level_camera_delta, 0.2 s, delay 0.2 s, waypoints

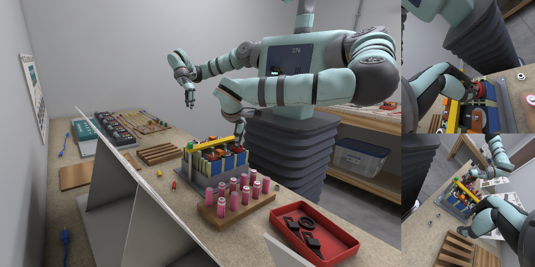R -42 172 818, 0 100 0, 43 0 -90, 15, tips 13 20 104, 13 58 105, 5 36 62. L 128 253 614, 0 100 0, -37 0 -93, 3, tips 13 -28 104, 14 -52 105, 6 -37 54. Base. Camera 378, 1 34 94, 100 -2 0

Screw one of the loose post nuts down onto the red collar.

R502499499500501499501t500500500i501500500m500500500 L501500499500449500501t499501500i500498500m500500500 B500500500
